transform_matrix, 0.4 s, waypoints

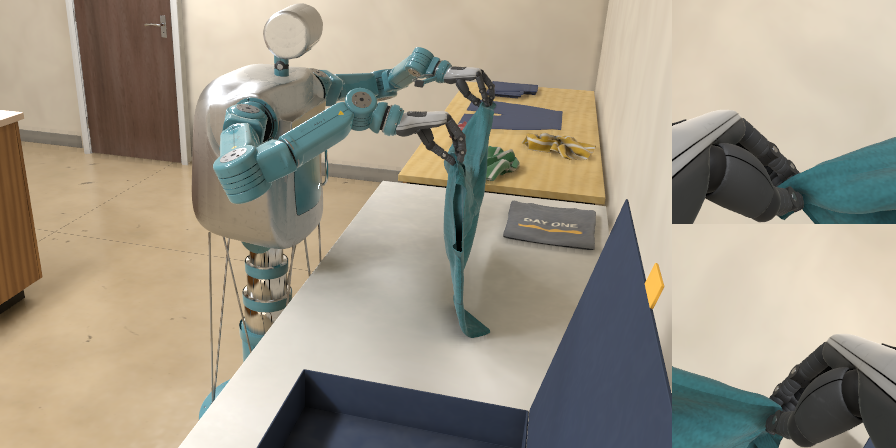R 558 -296 448, 61 7 -79, 78 9 62, 1, tips 11 37 124, 21 51 125, 4 54 128. L 555 262 438, 61 -9 -79, -78 12 -62, 3, tips 11 -35 125, 22 -51 126, 5 -55 127. Base. Camera 745 -1740 890, -27 88 -39, 95 30 1
right matrix: -0.112 0.782 0.613 0.558 0.994 0.089 0.068 -0.296 -0.001 0.617 -0.787 0.448; gripper: 0.001; thumb: 0.011 0.037 0.124; index: 0.021 0.051 0.125; middle: 0.004 0.054 0.128
left matrix: -0.146 -0.779 0.610 0.555 -0.989 0.119 -0.085 0.262 -0.006 -0.616 -0.788 0.438; gripper: 0.003; thumb: 0.011 -0.035 0.125; index: 0.022 -0.051 0.126; middle: 0.005 -0.055 0.127
base: 0.000 0.000 0.000

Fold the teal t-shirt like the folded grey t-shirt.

right matrix: -0.045 0.684 0.728 0.571 0.999 0.035 0.029 -0.300 -0.006 0.728 -0.685 0.502; gripper: 0.000; thumb: 0.018 0.068 0.110; index: 0.019 0.033 0.117; middle: 0.005 0.039 0.119
left matrix: -0.052 -0.686 0.726 0.568 -0.999 0.045 -0.030 0.288 -0.012 -0.726 -0.687 0.499; gripper: 0.000; thumb: 0.019 -0.069 0.110; index: 0.018 -0.029 0.115; middle: 0.005 -0.042 0.120
